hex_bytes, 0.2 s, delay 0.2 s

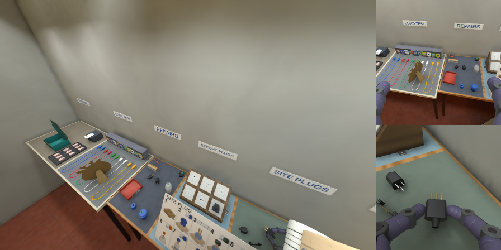R 403 759 221, -39 62 68, 87 0 50, 27, tips 0 -25 145, 0 18 146. L -557 251 104, 24 50 83, 96 0 -28, 126, tips 0 75 146, 0 -74 147. Base. Camera 805, 0 54 84, 100 0 0

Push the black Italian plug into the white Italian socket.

80680578C8008008007EE8008357FA8007E68048008047FD800800800000800800800800800800800800800
